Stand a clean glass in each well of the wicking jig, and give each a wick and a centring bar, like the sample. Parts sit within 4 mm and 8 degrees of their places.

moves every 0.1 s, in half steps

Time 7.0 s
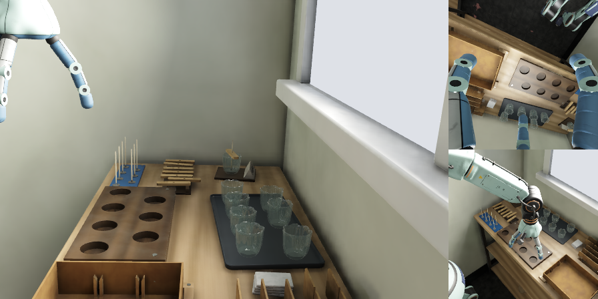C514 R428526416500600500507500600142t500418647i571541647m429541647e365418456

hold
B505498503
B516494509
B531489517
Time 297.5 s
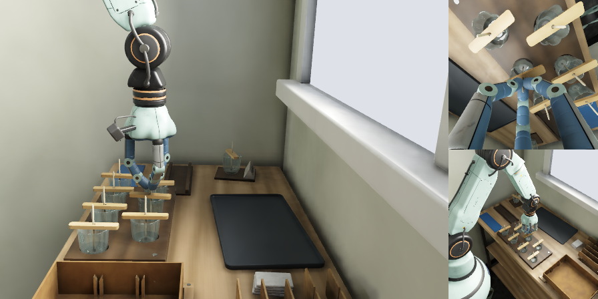C514 R466570461501600502453499588000t500492646i507504646m494503647e420433459

R500510500
R498510501
R498510501
R500510500
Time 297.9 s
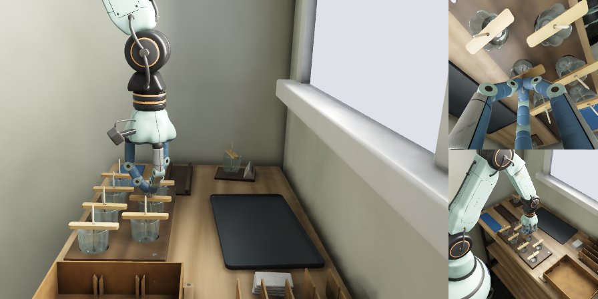C514 R466572461501600502453499588000t500492646i507503646m494504646e422434459

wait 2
R498506501
hold
Rt500502499i496498498m503498498
Rt500501500i499499500m501499500
R498504501t500499500i501501500m499501500
R497504504t500497500i503502500m497502500
R495504507t500495500i505503500m496503500
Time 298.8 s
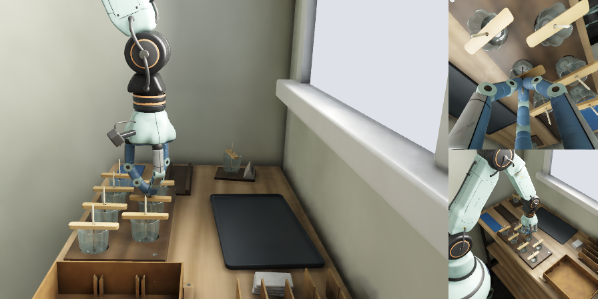C514 R466572461501600502453499588002t500490646i508504646m493505646e422434459

R494502510t500493500i506504500m493504500
R495500512m495503500
hold
R499500503
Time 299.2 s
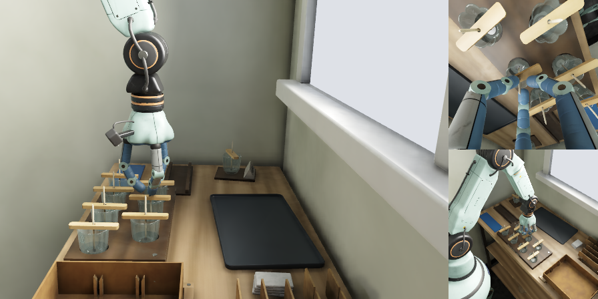C514 R465572463501600502453499588015t500484646i513507646m487508646e422434460

hold
Rm499500500
Rt500493500i506504500m493503500
Rt500481500i517510500m483509500
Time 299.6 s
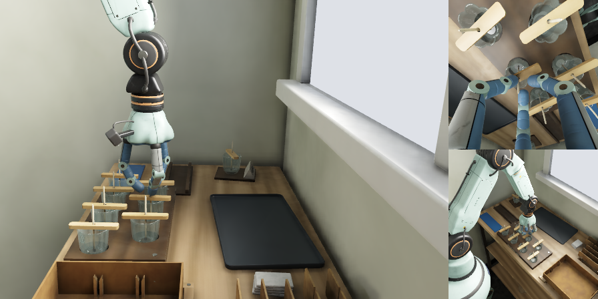C514 R465572464501600502453499588022t500480646i516509646m484509646e422434460

Rt500470500i526515500m474515500
Ri523513500m477513500
Rt500486500m485509500
Rt500495500
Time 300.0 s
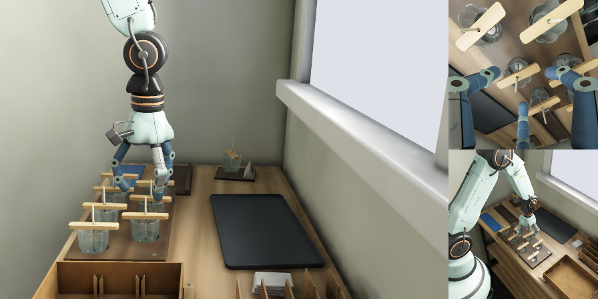C514 R465572464501600502453499588077t500453646i540523646m460523646e422434460

hold
hold
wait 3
R500496500
R500490500
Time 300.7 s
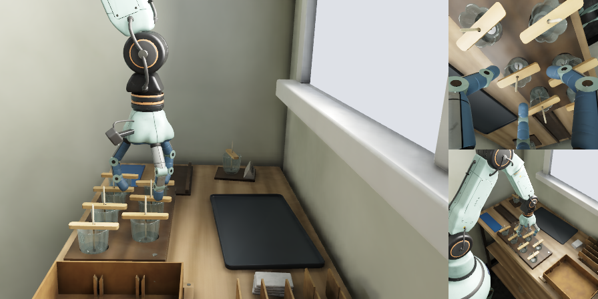C514 R465572464501600502453499588079t500452646i541524646m459524646e421434460

R498472501
R496452500
R491430500500504500500
R484414503500510500500
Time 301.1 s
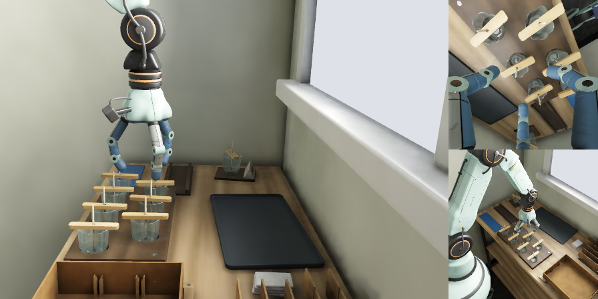C514 R464560464502600502455499589079t500452646i541524646m459524646e414428459

R472410507501516502500
R461412508499522503500
R453418509499528503500
R447424510499532503500
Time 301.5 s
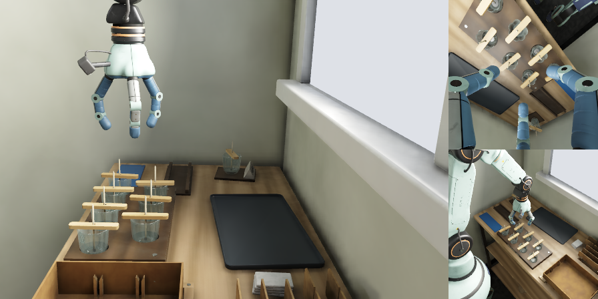C514 R455541466501600501472499596079t500452646i541524646m459524646e395418459

R443432510499534503500
R444440509497532504500
R457454508497524504500
R471470505499518503500
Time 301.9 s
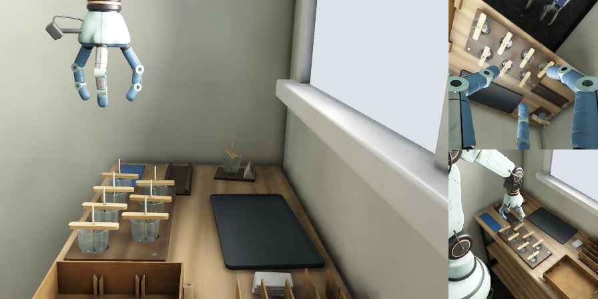C514 R444529467501600500492500600079t500452646i541524646m459524646e377413457

R487484504501510502500
R496496502
hold
hold
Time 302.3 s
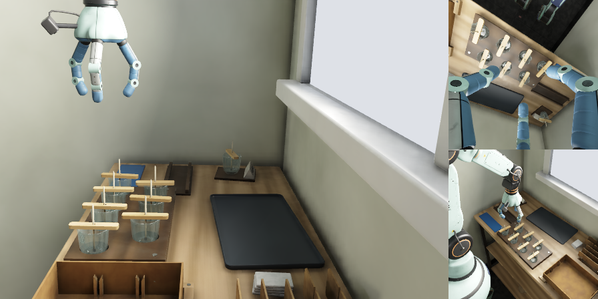C514 R443528468500600500495500600079t500452646i541524646m459524646e374413457

hold
hold
hold
hold
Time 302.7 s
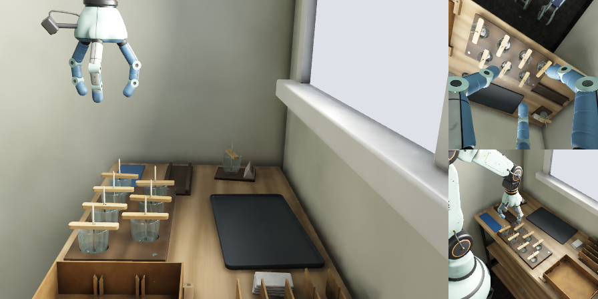C514 R443528468500600500495500600079t500452646i541524646m459524646e374413457

hold
hold
hold
hold
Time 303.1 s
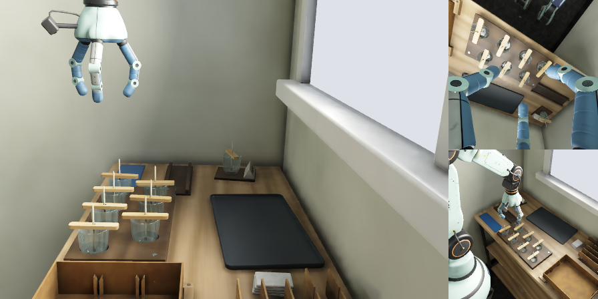C514 R443528468500600500495500600079t500452646i541524646m459524646e374413457

done
